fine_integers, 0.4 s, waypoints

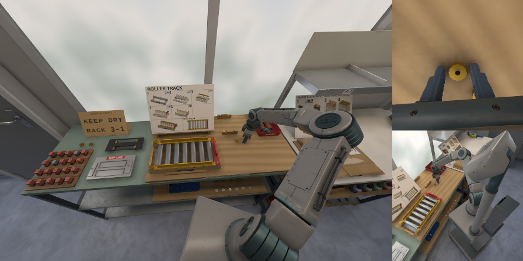R 624 26 33, 0 0 -100, -98 22 0, 36. Base. Head 18 48. Camera -2 174 734, 64 21 -74, 31 -95 0
62421,2620,3337,19590,-24553,-92,3607,0,0,0,3142,8375

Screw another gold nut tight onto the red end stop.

62385,2617,4108,19582,-24559,-94,1907,-2,12,1,3137,8375
